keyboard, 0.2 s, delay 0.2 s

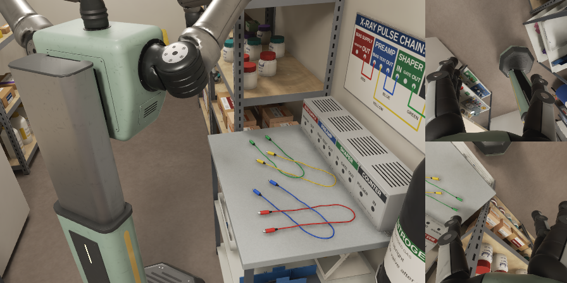R -76 519 1318, 0 100 0, -88 0 47, 126, tips 0 -76 145, 23 103 129, 0 74 147, -23 103 129. L -467 493 1345, 0 100 0, 88 0 -47, 126, tips 0 76 145, 23 -74 147, 0 -74 147, -23 -74 147. Camera 819, -2 54 84, 100 4 0

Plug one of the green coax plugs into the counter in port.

R> d8 f8 s3 q2 thumb 0 2 0 middle 0 -1 0 L> w1
